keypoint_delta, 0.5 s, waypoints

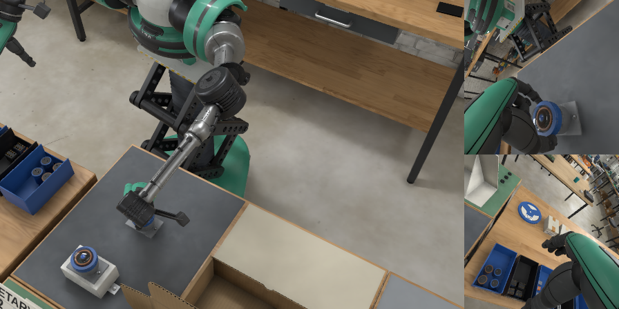R -508 800 863, 0 100 0, -63 0 -78, 96, tips 15 -12 123, 21 106 124, 4 106 125, -13 107 122, -28 104 102. L -225 1089 672, -27 96 3, -13 -1 -99, 37, tips 14 -12 124, 15 -82 125, 6 -45 63, -10 -43 56, -22 -41 51. Base. Camera 2017, 0 78 62, 100 0 0

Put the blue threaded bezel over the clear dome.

R501500501500499499500499499 L472494508598509489509509478t501503500i500496500m500500502r500500502l500500501 B500500500
